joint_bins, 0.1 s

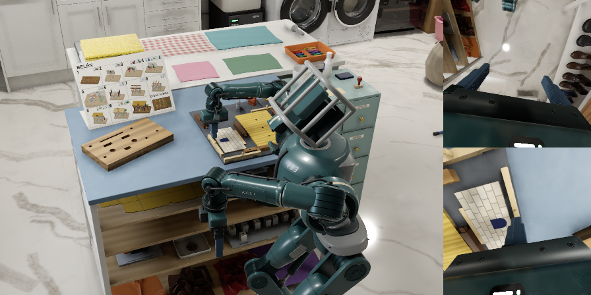R joints 86 103 -74 117 -84 100 -86, 289 -480 61, 0 0 -100, 98 18 0, 0. L joints -24 137 37 105 131 -82 37, 410 263 179, 0 0 -100, 0 100 0, 110. Torso joints 311. Base. Camera 591 1349 1225, -15 -82 -55, -98 18 0

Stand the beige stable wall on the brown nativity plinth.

128 129 128 128 128 128 127 1 128 128 128 128 128 128 128 255 128 128 128 128
